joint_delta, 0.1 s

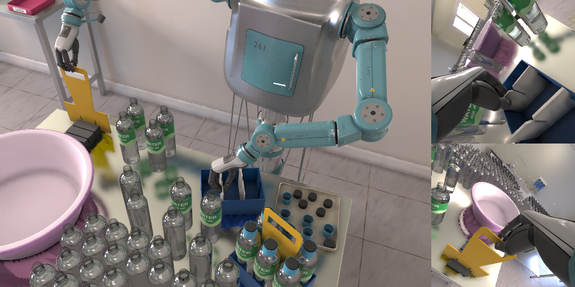R joints 20 89 -20 82 105 -48 -24, 451 -573 284, 7 2 -100, 98 17 7, 0, tips 15 39 124, 21 53 125, 5 52 126. L joints 67 29 -94 93 41 -40 21, 488 45 96, 19 8 -98, -54 84 -4, 1, tips 15 -39 125, 21 -55 125, 5 -55 126. Torso joints 443. Base. Camera 1123 385 1003, -61 -36 -71, -52 85 2

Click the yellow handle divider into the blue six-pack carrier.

Rt501510497i500495498m500495498 L500500500499500500500506t500504500i500495500m500496500 B500500500
